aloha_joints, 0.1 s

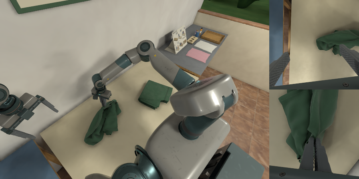R joints 105 1 -121 87 -71 61 -45, 590 75 162, 0 0 -100, 85 53 0, 4. L joints 101 69 -75 110 107 -104 71, 510 406 399, 5 -14 -99, 43 -89 15, 128. Torso joints 765. Base. Camera 58 263 955, 48 -45 -75, -64 -77 5
[1.765, 1.211, -1.308, 1.916, 1.865, -1.824, 1.231, 1.00, 1.833, 0.009, -2.109, 1.516, -1.245, 1.064, -0.778, 0.03, 0.765, 0.000, 0.000, 0.000]

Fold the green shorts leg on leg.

[1.764, 1.232, -1.287, 1.894, 1.939, -1.784, 1.337, 1.00, 1.905, 0.037, -2.059, 1.555, -1.192, 1.125, -0.782, 0.00, 0.765, 0.000, 0.000, 0.000]
